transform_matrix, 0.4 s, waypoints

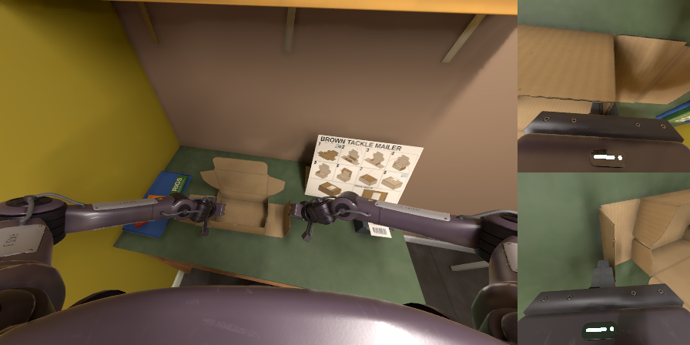R 448 -129 58, 33 34 -88, 10 92 39, 0. L 491 207 24, 50 -5 -86, 10 99 0, 3. Base. Head 2 52. Camera 129 3 757, 61 2 -79, 4 -100 0
right matrix: -0.940 0.101 0.326 0.448 0.215 0.917 0.335 -0.129 -0.265 0.385 -0.884 0.058; gripper: 0.000
left matrix: -0.860 0.103 0.500 0.491 0.088 0.995 -0.052 0.207 -0.503 -0.001 -0.865 0.024; gripper: 0.003
base: 0.000 0.000 0.000
head: 0.036 0.906

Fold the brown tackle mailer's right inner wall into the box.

right matrix: -0.938 0.092 0.335 0.448 0.235 0.878 0.416 -0.127 -0.256 0.469 -0.845 0.031; gripper: 0.040
left matrix: -0.863 0.105 0.495 0.489 0.091 0.994 -0.052 0.204 -0.498 0.000 -0.867 0.019; gripper: 0.000
head: 0.037 0.906
